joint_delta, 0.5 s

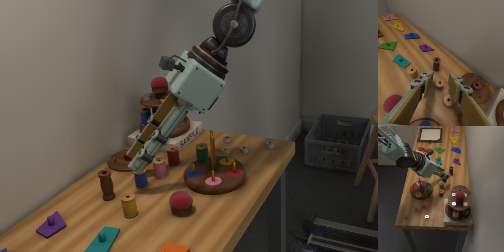R joints 38 62 89 -149 15 -22, 850 -709 77, 43 -51 -74, -76 -65 0, 48. Torso joints 160. Camera 1490 -179 487, -78 -48 -39, -49 87 -9

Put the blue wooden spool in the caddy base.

R499514494485508517500
